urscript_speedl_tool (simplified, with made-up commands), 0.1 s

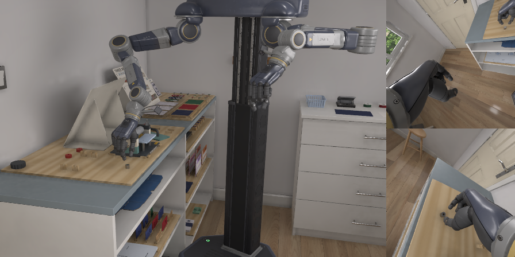R -243 509 1416, 0 100 0, -47 0 -88, 13, tips 15 27 124, 16 66 125, 6 43 74, -10 41 66, -21 40 59. L 214 275 1242, 1 100 0, 82 0 57, 12, tips 15 -28 124, 15 -66 125, 6 -44 74, -10 -40 66, -22 -39 59. Base. Camera 569, 0 27 96, 100 -1 0

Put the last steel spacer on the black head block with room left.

right: speedl(in_tool([-0.001, 0.007, 0.078, 0.00, 0.00, 0.00]), a=5)
right: rq_move(222)
right: set_thumb([0.000, 0.000, 0.000])
right: set_index([0.000, 0.000, 0.000])
right: set_middle([0.000, 0.000, 0.000])
right: set_ring([0.000, 0.000, 0.000])
right: set_little([0.000, 0.000, 0.000])
left: speedl(in_tool([0.000, 0.000, 0.000, 0.00, 0.00, 0.00]), a=5)
left: rq_move(222)
left: set_thumb([0.000, 0.000, 0.000])
left: set_index([0.000, 0.000, 0.000])
left: set_middle([0.000, 0.000, 0.000])
left: set_ring([0.000, 0.000, 0.000])
left: set_little([0.000, 0.000, 0.000])
set_base([0.000, 0.000, 0.00])
